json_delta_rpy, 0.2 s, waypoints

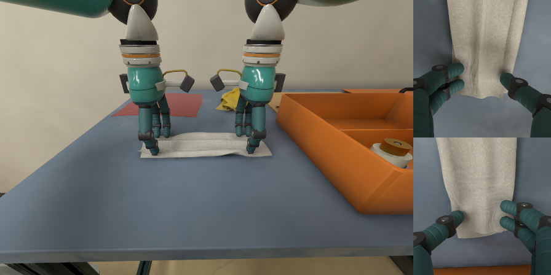R 481 -90 19, 0 0 -100, 100 1 0, 45, tips 0 -32 145, 12 31 146, -12 31 146. L 477 105 19, 0 1 -100, -100 -2 0, 45, tips 0 32 146, 12 -31 147, -12 -31 147. Base. Head 0 32. Camera 198 0 198, 85 0 -53, 0 -100 0

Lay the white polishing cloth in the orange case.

{"right": {"position": {"x": 0.1, "y": 0.0, "z": -5.6}, "rotation": {"roll": 0.0, "pitch": -0.1, "yaw": 0.0}, "thumb": {"thumb_x": 0.0, "thumb_y": -0.2, "thumb_z": 0.0}, "index": {"index_x": 0.0, "index_y": 0.3, "index_z": 0.0}, "middle": {"middle_x": 0.0, "middle_y": 0.2, "middle_z": 0.0}}, "left": {"position": {"x": 0.2, "y": -0.1, "z": -6.0}, "rotation": {"roll": 0.0, "pitch": -0.1, "yaw": 0.0}, "thumb": {"thumb_x": 0.0, "thumb_y": 0.2, "thumb_z": 0.0}, "index": {"index_x": 0.0, "index_y": -0.2, "index_z": 0.0}, "middle": {"middle_x": 0.0, "middle_y": 0.2, "middle_z": 0.0}}, "head": {"pan": 0.1, "tilt": 0.0}}
